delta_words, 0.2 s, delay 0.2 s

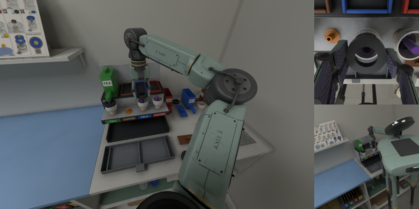R -79 293 467, 0 100 0, 98 0 20, 56. Base. Head 13 38. Camera 548, 0 62 79, 100 0 0

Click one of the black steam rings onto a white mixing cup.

R right 1 down 5 tipaway 1 close 9 B500500500 E500500
